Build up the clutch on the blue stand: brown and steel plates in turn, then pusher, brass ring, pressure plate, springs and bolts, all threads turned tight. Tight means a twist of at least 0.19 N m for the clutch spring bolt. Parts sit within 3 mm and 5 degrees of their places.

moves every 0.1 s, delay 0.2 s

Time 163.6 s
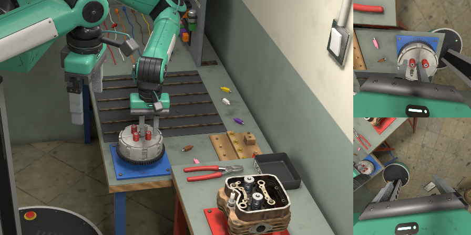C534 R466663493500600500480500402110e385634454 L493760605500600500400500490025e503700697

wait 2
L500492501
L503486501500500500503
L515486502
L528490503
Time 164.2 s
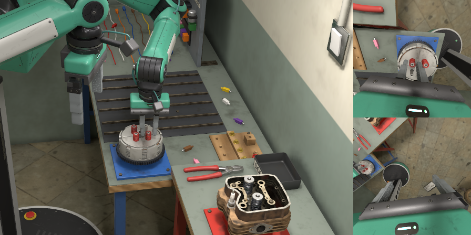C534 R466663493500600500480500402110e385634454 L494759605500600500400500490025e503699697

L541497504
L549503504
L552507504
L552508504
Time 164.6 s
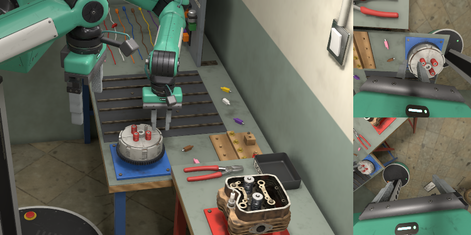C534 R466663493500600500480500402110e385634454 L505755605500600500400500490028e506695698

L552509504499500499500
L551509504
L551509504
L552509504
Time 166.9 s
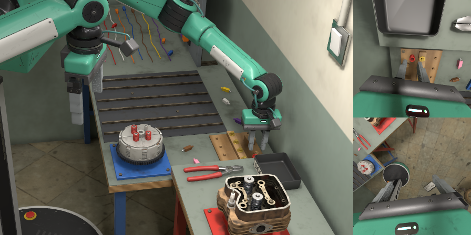C534 R466663493500600500480500402110e385635454 L577773611500600500400500491028e510691671

L499513502
L499512501
L499513501
L499512501
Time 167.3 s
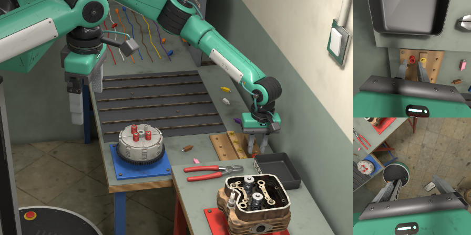C534 R466663493500600500480500402110e385635454 L577777611500600500400500491028e510693669

L499508501
L499504501
L499500502500499500500
hold
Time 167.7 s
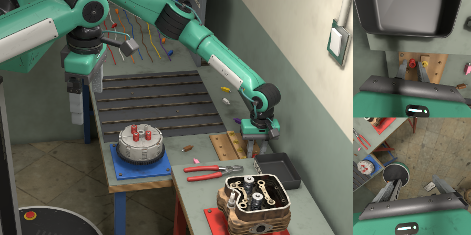C534 R466663493500600500480500402110e385635454 L577782611500600500400500491028e508695666

L499500501
L499500501500500500484
hold
hold
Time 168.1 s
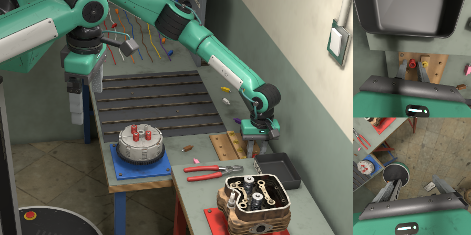C534 R466663493500600500480500402110e385634454 L577782611500600500401500490028e508695666

hold
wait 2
L499495501
L499490501
L499485501
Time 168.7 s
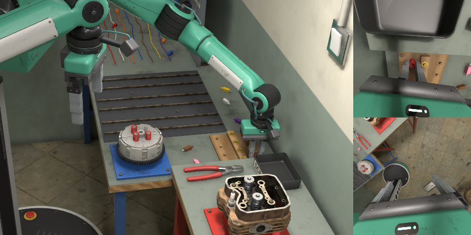C534 R466663493500600500480500402110e385634454 L577783611500600500401500490017e508695665

L497481502
L489478502
L479477502
L465477503
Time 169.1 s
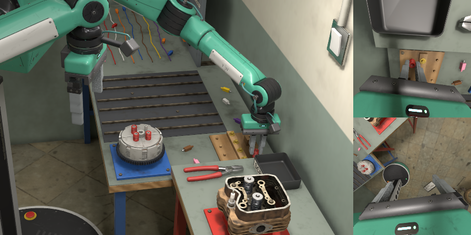C534 R466663493500600500480500402110e385635454 L576776611500600500401500490017e510693669

L453478503
L447480504
L446481503
L446483503
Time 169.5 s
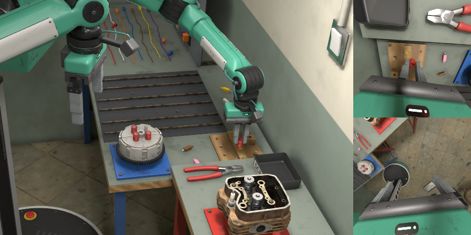C534 R466663493500600500480500402110e385635454 L560767612501600500401501490017e510690685

L446484503
L445484503
L445484504
L445485504
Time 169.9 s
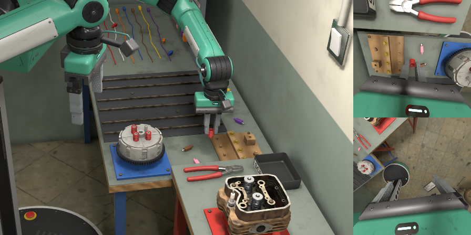C534 R466663493500600500480500402110e385635454 L537760612501600500401501490017e508690698

L445485503
L445486503
L446487503
L449490503
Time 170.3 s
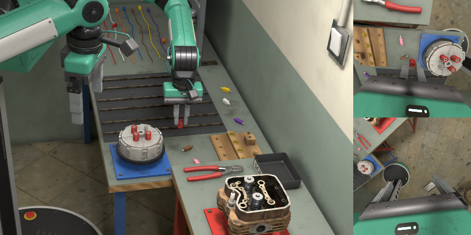C534 R466663493500600500480500402110e385635454 L514753613500600500401500490017e506690705

L454494503
L468499502
L483503501
L494505501
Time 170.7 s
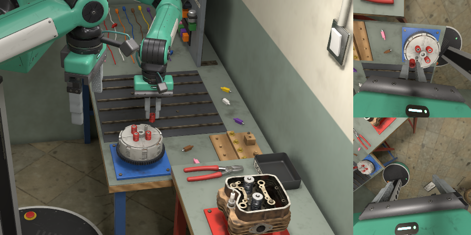C534 R466663493500600500480500402110e385634454 L494750613500600500401500490017e504693706

L498504501
hold
hold
hold
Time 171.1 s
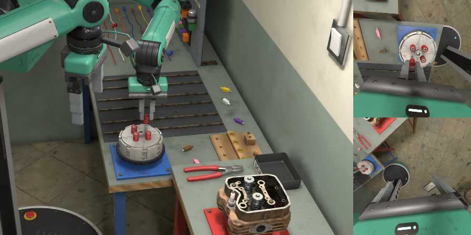C534 R466663493500600500480500402110e385634454 L491752613500600500401500490017e503695705

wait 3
L499501501
L499503501
L499505501
L500505501
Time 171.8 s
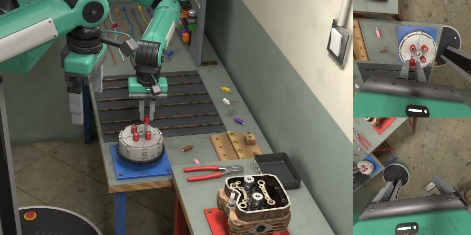C534 R466663493500600500480500402110e385634454 L491752613500600500401500490017e503695705

L500505501
L499505501
hold
hold
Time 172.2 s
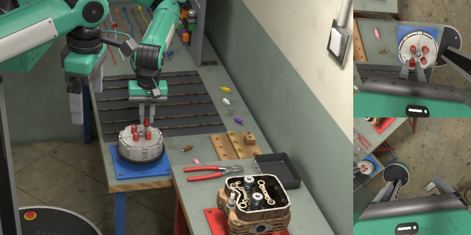C534 R466663493500600500480500402110e385634454 L491755613500600500401500490017e503696705

L499505502
L499509502
L499513502
L499515503
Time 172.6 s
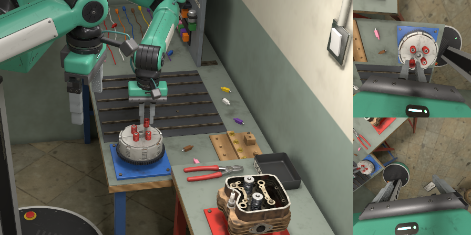C534 R466663493500600500480500402110e385634454 L491755613500600500401500490017e503696705

L499512503
L500507502500500499510
L500507502501500500508
hold
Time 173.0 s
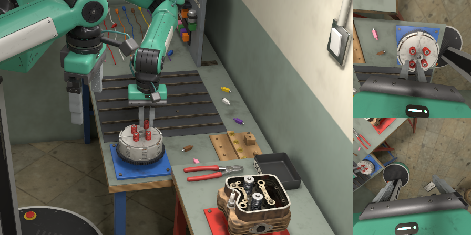C534 R465663493500600500480500402110e385634454 L491758613500600499401500490017e502698705

hold
hold
hold
hold
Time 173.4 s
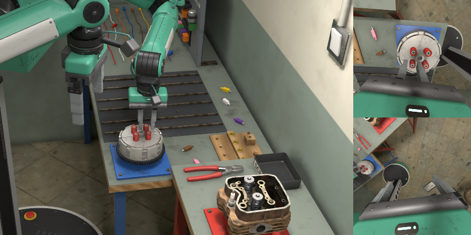C534 R466663493500600500480500402110e385634454 L492760613500600500401500490025e502698705

hold
L501492501
L504485502500499499491
L516486505500496499500
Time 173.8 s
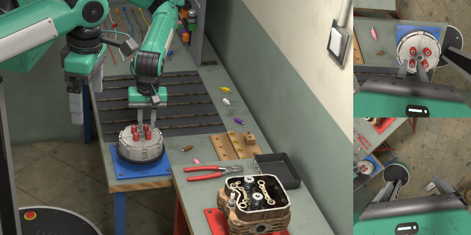C534 R466663493500600500480500402110e385634454 L491760613500600500401500490025e502698705

L530492508499492500500
L542499511499489500500
L549505513500488500500
L551510512500487500500
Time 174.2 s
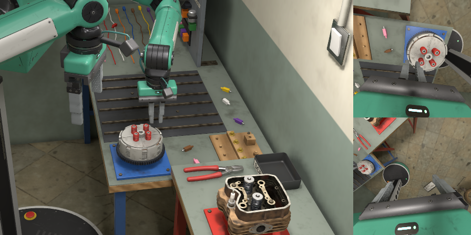C534 R466663493500600500480500402110e385634454 L501755615500600500402500482016e502695707

L552513512500486500500
L551514512500487500500
L550513512500487499500
L551513513499487499500
